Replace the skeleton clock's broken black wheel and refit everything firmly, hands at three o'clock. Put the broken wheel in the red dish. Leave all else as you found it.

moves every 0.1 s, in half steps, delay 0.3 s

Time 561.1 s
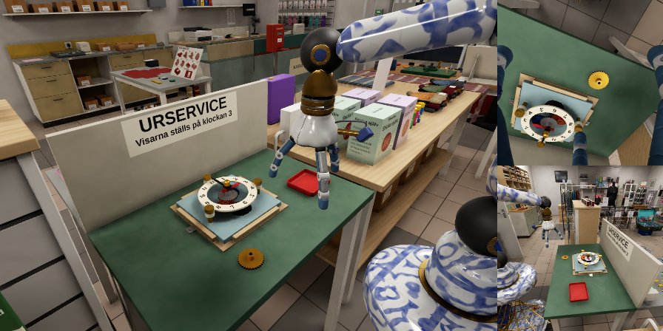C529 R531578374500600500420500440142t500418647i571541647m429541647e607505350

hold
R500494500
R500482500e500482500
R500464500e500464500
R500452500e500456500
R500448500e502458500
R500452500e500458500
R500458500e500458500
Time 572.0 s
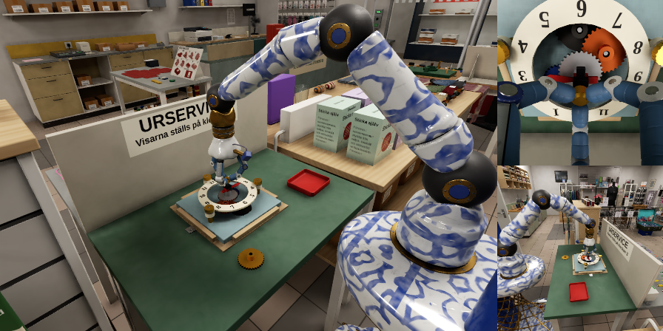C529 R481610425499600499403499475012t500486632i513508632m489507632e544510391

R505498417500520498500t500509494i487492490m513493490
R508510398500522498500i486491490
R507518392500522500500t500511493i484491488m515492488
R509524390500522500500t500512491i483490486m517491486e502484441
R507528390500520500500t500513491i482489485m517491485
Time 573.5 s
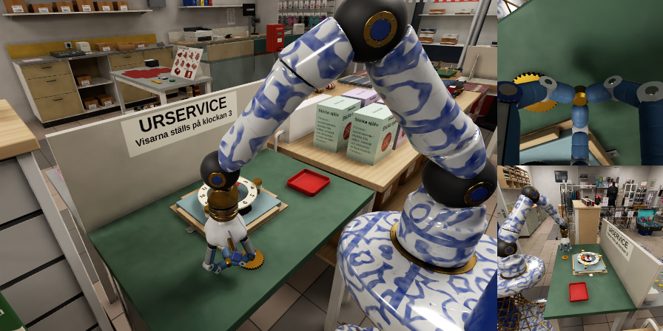C529 R486626362499600500402499522012t500486632i513507632m489507632e541506357

hold
R500502500
hold
hold
R500498500t500507496i490494493m510495493
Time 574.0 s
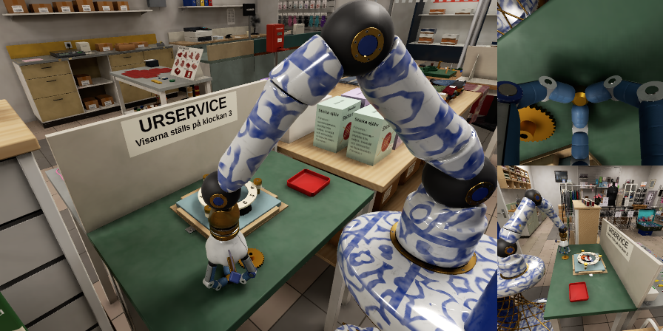C529 R486634357500600499404500527012t500485632i513507632m489507632e537510356

Rt500502499i496498498m504498498
R500496500t500499500i501500500m499500500
Rt500499500m499501500
Rt500498500i501501500m498501500
R500500502t500498499i502501499
Rt500494499i505503499m494503499
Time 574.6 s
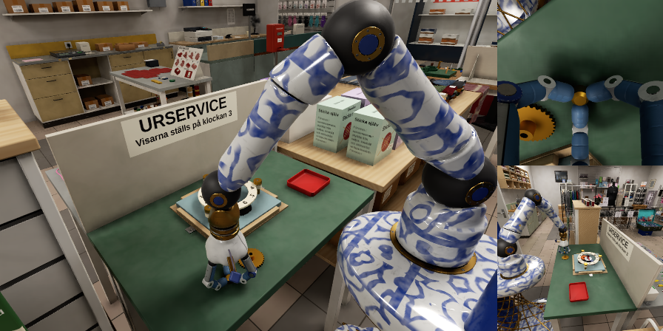C529 R486634357499600499404500527015t500484633i514508633m488507632e537509356

R500496500t500489500i509506500m490506500
R500482500t500491501i508505501
R500464502500498500500m493504501
R500456518500486500500
R498454541500474500500
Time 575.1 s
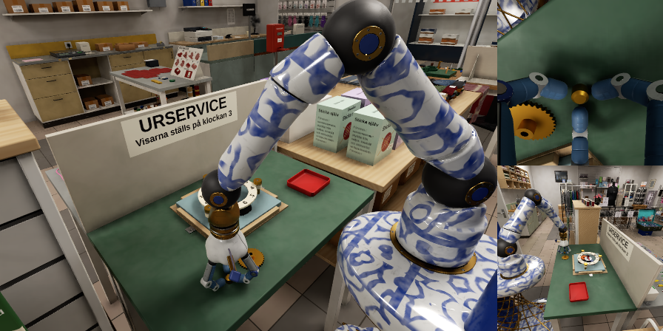C529 R486634357500600499404500527027t500477632i519511632m482510632e537509356

R494452574500462500500
R492452600500456500500
R490452615500454500500
R490456618500454500500
R491460622502454500500
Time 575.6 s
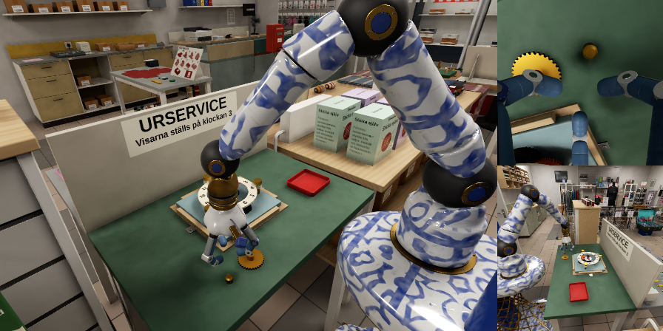C529 R485623366499600499400499510040t500472633i524514633m476514633e543504362

R491464624502454500500
R491468624500452500500
R490474620500452500500e496522555
R491486610502452500500
R494500590502456500500
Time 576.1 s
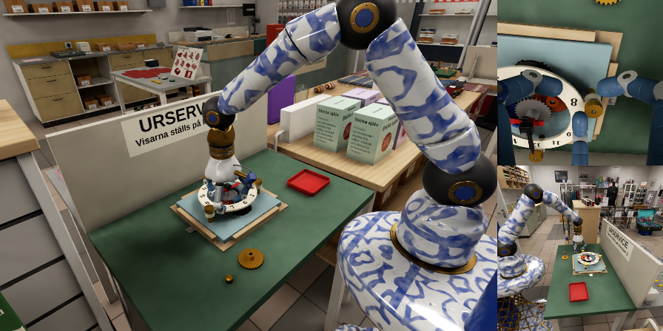C529 R482610401499600499407499463040t500472633i524514633m476514633e547504379

R498518555500468500500
R499530524500482500500
R499534506502492502500
R498528500
R502516498
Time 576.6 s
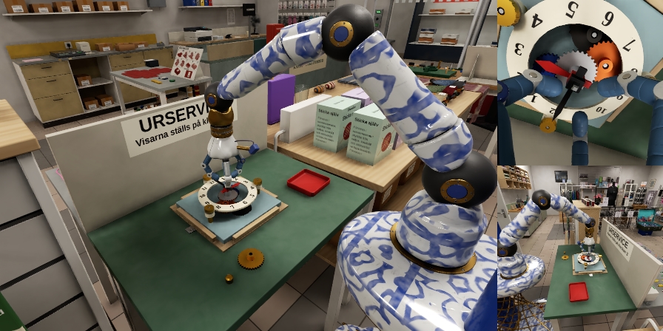C529 R481610424500600498427499432040t500472633i524514633m476514633e545511393

R500506498500500500500
R500500500
hold
Rt500505500i498498500m502499500
R500500500500496500500t500507500i496497500m504498500
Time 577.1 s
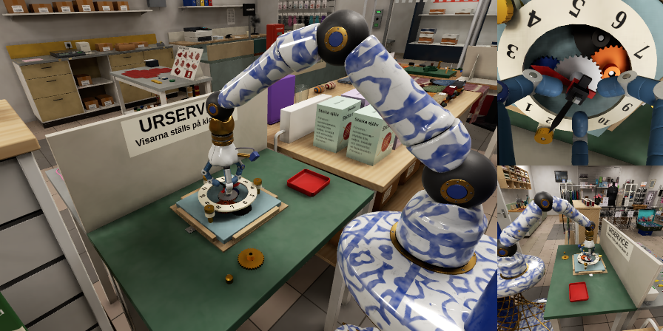C529 R480615424499600499428499430040t500472633i524514633m476514633e543513394

R500502500500492500500i496497500m504498500
R500502500500498500500t500504500i495498500m504498500
R500500500500506500500i495498500m504497500
Rt500502500i495498500m504497500
Rt500503500i496497500m504497500
Rt500504500i496497500m505498500
